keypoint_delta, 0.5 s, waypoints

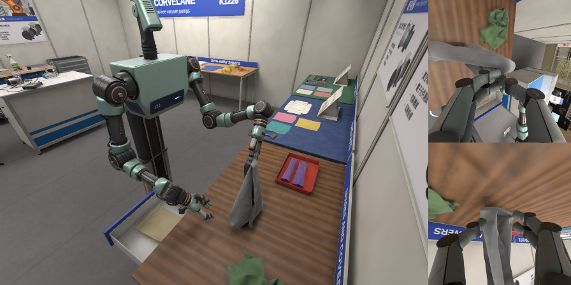R -34 777 593, 64 74 19, -28 0 96, 45, tips 0 -31 145, 12 30 147, -12 31 147. L 159 526 674, -28 73 -63, -40 -68 -61, 0, tips 0 6 144, 12 -6 146, -12 -5 145. Base. Camera 1716, -1 55 84, 100 2 0

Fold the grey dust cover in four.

R498502494502500496499499505t500500500i500500500m500500500 L497500493501500500501500500t500477486i500518490m500515492 B500500500
